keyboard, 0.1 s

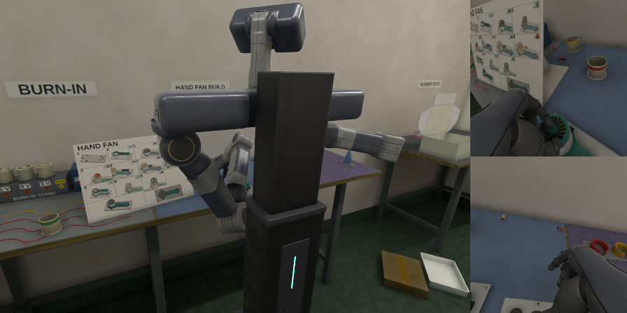R 207 398 1135, -42 90 -8, -16 1 99, 47, tips 15 4 125, 15 89 126, 6 44 74, -10 40 66, -22 39 59. L -71 442 999, 5 94 33, 99 -1 -12, 11, tips 16 -27 123, 16 -63 123, 6 -43 70, -10 -40 61, -21 -40 55. Base. Camera 533, 0 32 95, 100 -1 0

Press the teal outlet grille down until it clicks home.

L> z11
